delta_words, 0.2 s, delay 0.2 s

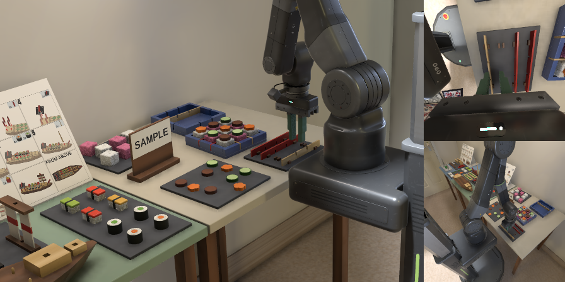R 189 736 1796, 0 100 0, -73 0 69, 21. Base. Camera 800, -2 38 93, 100 6 0

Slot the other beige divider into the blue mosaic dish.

R right 9 down 4 near 10 tipaway 0 B500500500
